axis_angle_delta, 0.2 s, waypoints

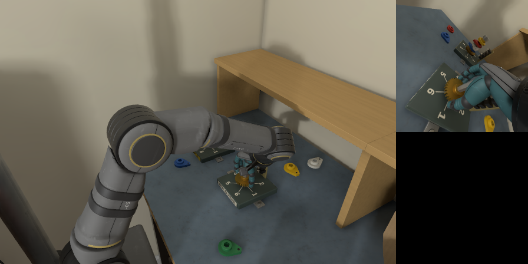R 478 125 46, 0 2 -100, 11 99 2, 52, tips 11 4 104, 20 68 106, 5 68 105. Base. Camera 125 -338 584, 35 76 -55, 89 -44 -4

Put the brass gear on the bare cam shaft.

position: 0.0 0.1 0.0; rotation: 0.58 0.59 0.56 0.3; gripper: 5.4; thumb: 0.0 -0.1 0.0; index: 0.0 0.2 0.0; middle: 0.0 0.2 0.0
base: 0.0 0.0 0.0
